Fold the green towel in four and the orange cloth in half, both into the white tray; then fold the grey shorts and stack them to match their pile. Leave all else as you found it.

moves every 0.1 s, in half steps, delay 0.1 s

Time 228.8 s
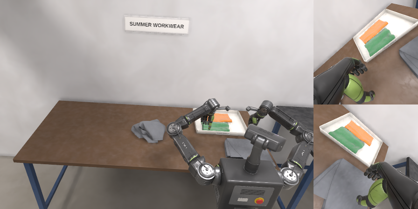C531 R682740567499597476504524597059t515510624i521584625m504584625r488585621l472587609e739716514 L606740573499598483496483402059t515490624i521416625m504416625r487415621l472413609e541720529

B501513500
B502524500
B502534500
B503543500
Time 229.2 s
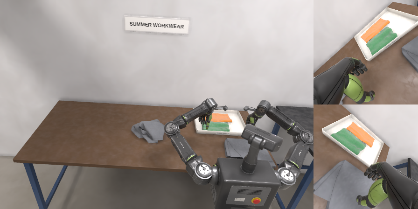C531 R673740568499597476504524597059t515510624i521584625m504584625r488585621l472587609e730716515 L597739573499598483496483402059t515490624i521416625m504416625r487415621l472413609e532720529

B504550500
B504557500
B504562499
B504565499
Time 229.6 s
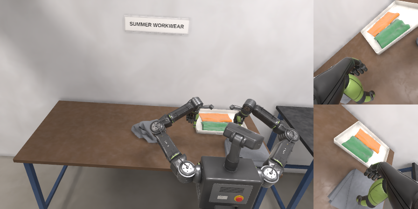C531 R649740570499597476504524597059t515510624i521584625m504584625r488585621l472587609e707716518 L573740576499598483496483402059t515490624i521416625m504416625r487415621l472413609e509720532

B505567500
B505568500
B504567500
B504562500
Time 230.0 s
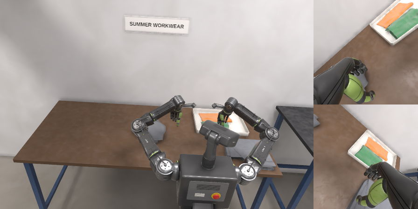C531 R620740573499597476504524597059t515510624i521584625m504584625r488585621l472587609e678716520 L544740579499598483496482402059t515490624i521416625m504416625r487415621l472413609e480720535

B504558500
B504552500
B503545500
B502536500
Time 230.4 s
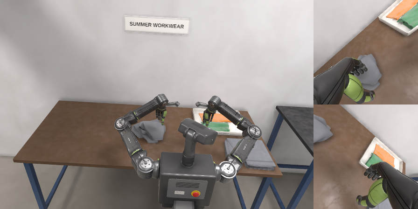C531 R597740576499597476504524597059t515510624i521584625m504584625r488585621l472587609e655716523 L521740582499598483496483402059t515490624i521416625m504416625r487415621l472413609e457720538

B501527499
B501517499
hold
hold
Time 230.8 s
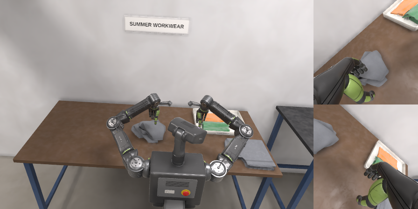C531 R589740576499597476504524597059t515510624i521584625m504584625r488585621l472587609e647716523 L513740582499598483495483402059t515490624i521416625m504416625r487415621l472413609e450720539

hold
hold
hold
hold
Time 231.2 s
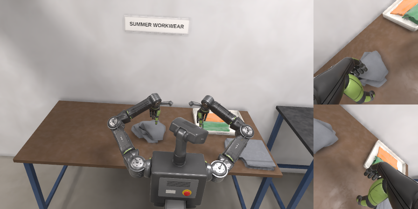C531 R590740576499597476504524597059t515510624i521584625m504584625r488585621l472587609e648716524 L514739582499598483495483402059t515490624i521416625m504416625r487415621l472413609e450720539

hold
hold
hold
B500503500
B501512500
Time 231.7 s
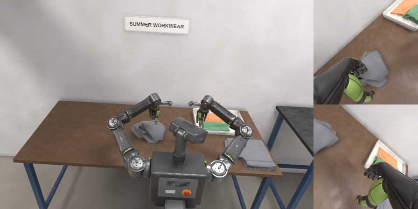C531 R590740576499597476504524597059t515510624i521584625m504584625r488585621l472587609e647716524 L514739582499598483496483402059t515490624i521416625m504416625r487415621l472413609e449720539

B502525500
B503538500
B503548501
B504556501
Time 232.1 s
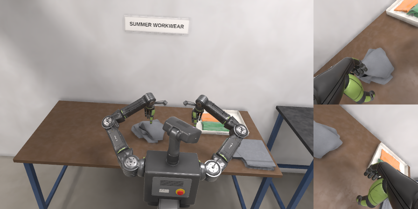C531 R575740578499597476504524597059t515510624i521584625m504584625r488585621l472587609e632716526 L499740584499598483496483402059t515490624i521416625m504416625r487415621l472413609e434720540

B504561501
B505563501
B505562501
B504557500
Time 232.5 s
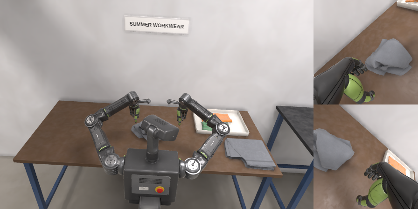C531 R548740581499597476504524597059t515510624i521584625m504584625r488585621l472587609e606716529 L472739587499598483496483402059t515490624i521416625m504416625r487415621l472413609e408720543

B503550500
B503540501
B502530501
B501517500
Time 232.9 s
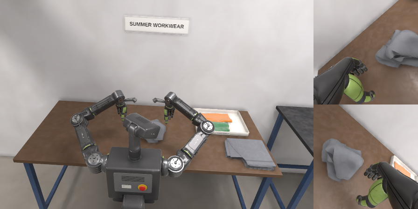C531 R529740583500597476504524597059t515510624i521584625m504584625r488585621l472587609e588716531 L453740589500598483496483402059t515490624i521416625m504416625r487415621l472413609e390720545

hold
hold
hold
hold
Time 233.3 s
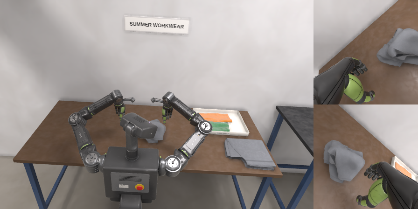C531 R529740583499597476504524597059t515510624i521584625m504584625r488585621l472587609e587716531 L453739589499598483496483402059t515490624i521416625m504416625r487415621l472413609e389720545

hold
hold
hold
hold
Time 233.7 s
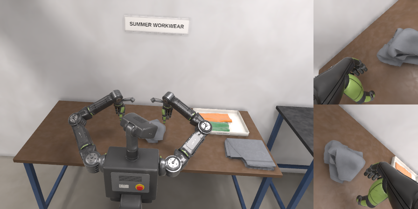C531 R528740583499597476504524597059t515510624i521584625m504584625r488585621l472587609e586716531 L452740589499598483496483402059t515490624i521416625m504416625r487415621l472413609e388720545

hold
B508500500
B521500500
B533500500
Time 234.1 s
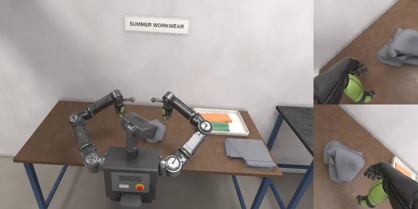C531 R529739585499597477504523597059t515510624i521584625m504584625r488585621l472587609e586716535 L452739591499599483496483401059t515490624i521416625m504416625r487415621l472413609e388720549

B537500499
B531500499
B518500500
hold
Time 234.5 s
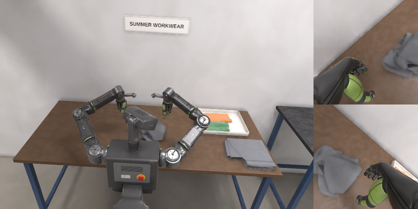C531 R529741602499597475504525597059t515510624i521584625m504584625r488585621l472587609e587716547 L453741608499598482496482402059t515490624i521416625m504416625r487415621l472413609e389720562

hold
hold
hold
hold
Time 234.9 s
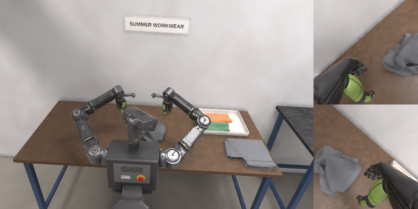C531 R529739598499597476504524597059t515510624i521584625m504584625r488585621l472587609e587716547 L453739604499599483496483402059t515490624i521416625m504416625r487415621l472413609e389720561

hold
hold
hold
hold
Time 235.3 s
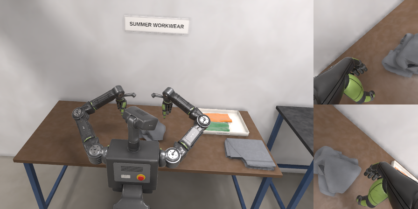C531 R529740599499597476504524597059t515510624i521584625m504584625r488585621l472587609e587716547 L453739605499598483496483402059t515490624i521416625m504416625r487415621l472413609e389720561

L512498509502506499500l501501500
L525500524503514497500t500499500i500501500m500501500r500501500l501502500
L534500530503520497500
L537500533505522495500t500498500m500500501r500502500l500502500
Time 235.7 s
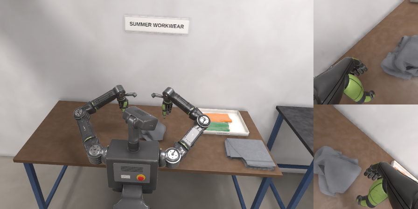C531 R529740599499597476504524597059t515510624i521584625m504584625r488585621l472587609e587716547 L458740609499599484487484402058t515490624i521417625m504416625r487416621l473415609e392721563

L541502536506526493500t500494500i500503500m500501500
L545504537506528493500t500499501i500501501m500501500r500503500l500502500
L546504539506530491500t500494500i500504500m500502499r500502500
L546506539508530492500t500499500i500502500m500504500r500503500l500502500
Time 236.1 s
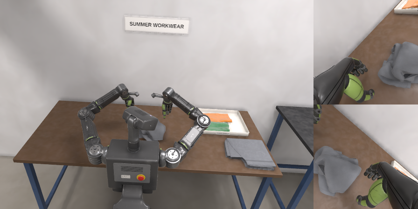C531 R529740599499597476504524597059t515510624i521584625m504584625r488585621l472587609e587716547 L467741618501599488466489406053t515486624i521419625m504417625r487419621l473417610e399723567

L543510537508532492500t500492500i500504500m500502500
L543512535508534492500t500500501i500502500m500504500r500502500l500502500
L540512532508534492500t500494500i500504500m500501500
L539514527506534491500t500502500i500501500m500503500r500502500l500502500
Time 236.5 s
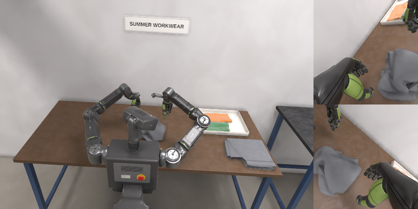C531 R529740599499597476504524597059t515510624i521584625m504584625r488585621l472587609e587716547 L477744626504600492444496417045t515482625i521423625m504421625r487421621l473419610e406727570

L535520525506532491500
L530524519504530491500m500502500r500502500
L527534517502528492500t500501500e521520507
L525544516499526494500t500499500l500501500e527524508
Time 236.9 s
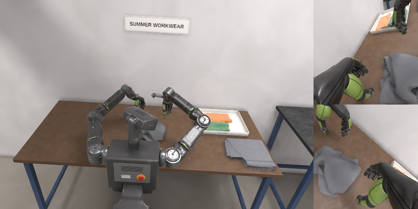C531 R529740599499597476504524597059t515510624i521584625m504584625r488585621l472587609e587716547 L484750631508599493426501432045t515483624i521423625m504423625r487423621l473420610e411732572

L522552513501522494500t500499500i500501500m500501500e524532510
L520558511501520494500m499500500r500501500
L517558508501520496500m500501500
L513554505499518496500
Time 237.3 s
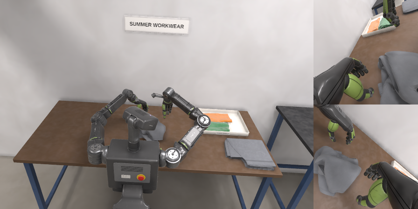C531 R529740599499597476504524597059t515510624i521584625m504584625r488585621l472587609e587716547 L489762634510599491416504445043t515482624i521424625m504424625r488424621l473421610e416740573

L509546504499516496500
L506538501501512496500
L502522499500506498500
hold
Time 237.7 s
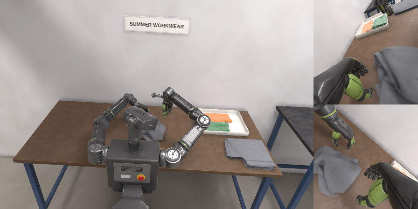C531 R529740599499597476504524597059t515510624i521584625m504584625r488585621l472587609e587716547 L491771635511599490412505453043t515482624i521424625m504424625r488424621l473421610e418745573

hold
L496506499
L492516500501500502500
L488522499501500504500
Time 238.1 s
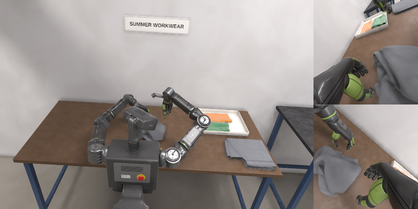C531 R529740599499597476504524597059t515510624i521584625m504584625r488585621l472587609e587716547 L490773635511599490412505453043t515482624i521424625m504424625r488424621l473421610e418746573

L488524499501500504500
L492526500501500506500
L494524499501500506500
L497520495501500504500
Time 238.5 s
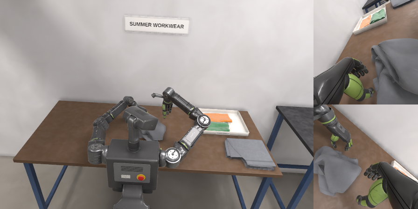C531 R529740599499597476504524597059t515510624i521584625m504584625r488585621l472587609e587716547 L488779635506599490412501453043t515482624i521424625m504424625r488424621l473421610e418748573

L497516493501500502500
L503512486501500502500
L506510481
L506510483502500500500
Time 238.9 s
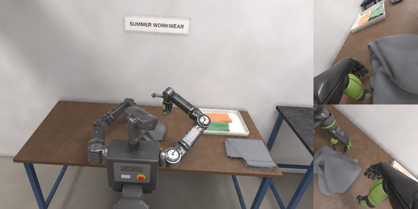C531 R529740599499597476504524597059t515510624i521584625m504584625r488585621l472587609e587716547 L489782633505600491412500453043t515482624i521424625m504424625r488424621l473421610e416750573

L503510488502500500500
L499510494502500500500e492500498
L499508496502500500500
L499508496
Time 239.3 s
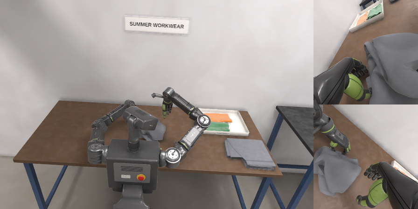C531 R529740599499597476504524597059t515510624i521584625m504584625r488585621l472587609e587716547 L489784632504600493412500453043t515482624i521424625m504424625r488424621l473421610e414751572

L499508496502500500500
L499506498
L499504498
hold
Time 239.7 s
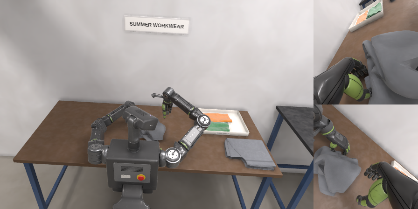C531 R529740599499597476504524597059t515510624i521584625m504584625r488585621l472587609e587716547 L489786631504600494412500453043t515482624i521424625m504424625r488424621l473421610e414752572

L499500498
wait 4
L500498500
Lt501500500
hold
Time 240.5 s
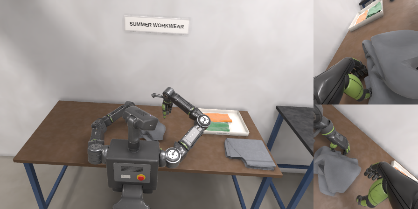C531 R529740599499597476504524597059t515510624i521584625m504584625r488585621l472587609e587716547 L490787632504600494412500453043t515482624i521424625m504424625r488424621l473421610e414752572

hold
L499500498
L499502498
L499504498
L499504498
hold
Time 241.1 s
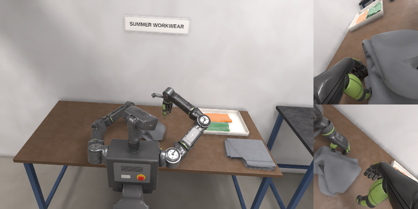C531 R529740599499597476504524597059t515510624i521584625m504584625r488585621l472587609e587716547 L490787631504600494412500453042t515482624i521424625m504424625r488424621l473421610e414752572

L499502498500500498500
hold
hold
Lt500497500i500502500r500506500l500506500
Lt501487498i500506499m500503499
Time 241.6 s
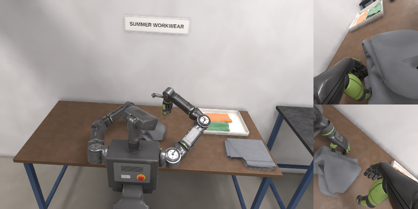C531 R529740599499597476504524597059t515510624i521584625m504584625r488585621l472587609e587716547 L490787631504600494412501453042t515482624i521425625m504424625r488425621l473423610e414752572

Lt500494499i500503500m500501500
Lt501483496i500508498m500505499r500502500l500503500
L498502500502500499500t499501501i500503501m500504501
Lt499501502i500503501r500503500l500503500
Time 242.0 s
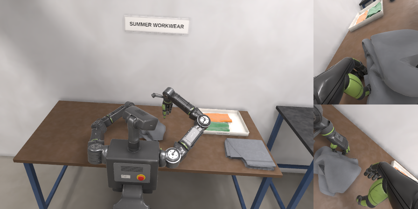C531 R529740599499597476504524597059t515510624i521584625m504584625r488585621l472587609e587716547 L490788632504600494412501453023t516469622i521432624m504429625r488430621l473428610e414753572

L499498498i500501501m500504501
Lt500494499i500505499m500503499r500505500l500505500
Lt502477492i500514496m500508498r500505500l500506500
Lt504464484i499520493m500511496r500505500
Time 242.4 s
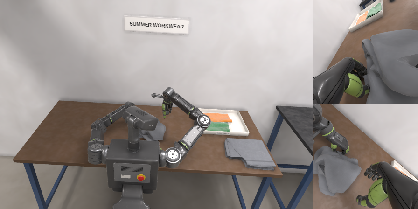C531 R529740599499597476504524597059t515510624i521584625m504584625r488585621l472587609e587716547 L490787631505600495412502453013t515464622i521438624m504434625r488435621l472433610e413753572

L498500500500500498500t504469484i499518493m500510496l500503500
Lt504478488m500508498r500503500l500503500
Lt504478488i500516494m500507498r500503500l500503500
Lt504478488i500517494m501508498r500503500l500503500
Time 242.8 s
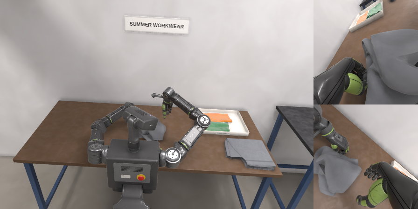C531 R529740599499597476504524597059t515510624i521584625m504584625r488585621l472587609e587716547 L490788631505600495412502453000t516454619i520441623m504439623r488439621l472438610e413753572

Lt504477487i500518493m501508497r500503500l500503500
L498498500500500498500t504476486i499519492m501509497r500503500l500503500
Li498520492r500503500
Ll500502500
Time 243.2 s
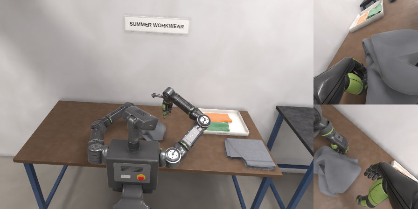C531 R529740599499597476504524597059t515510624i521584625m504584625r488585621l472587609e587716547 L490788632506600495412503453000t516453619i520440624m504442623r488443621l472441610e413753572

L500498498t504476486i500521492m500508497
Lt504476486r500501500
Lt504475486i502522491m501508497l500501500
Lr500502500l500502500
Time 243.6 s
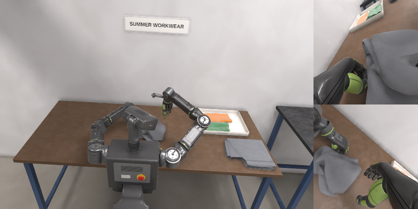C531 R529740599499597476504524597059t515510624i521584625m504584625r488585621l472587609e587716547 L490788632506600495412503453000t518452620i520440625m504444623r488445621l472444610e413753572

Lt502475485m501507497
Lt503475485i500524490m500508497
L498498500502500499500
L495492503r500501500
L493486511503500497500t503474484l500501500
L492478517503498495500m501507497
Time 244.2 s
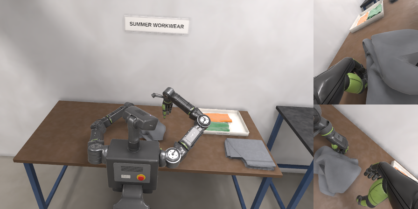C531 R529740599499597476504524597059t515510624i521584625m504584625r488585621l472587609e587716547 L489787632507600496412504453000t518452620i520440625m503445623r488447621l472444610e413753572

L490474516503496495500
L490468518503494495500
L487466520503492495500
L487464520503490495500
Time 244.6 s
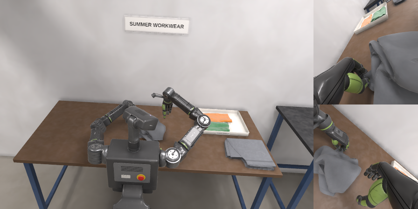C531 R529740599499597476504524597059t515510624i521584625m504584625r488585621l472587609e587716547 L488782637511599498414509450000t518452620i520440625m504445623r488447621l472445610e413751572

L485464519503490495500
L486464517503490495500
L486464515503490495500
L487464513503490495500
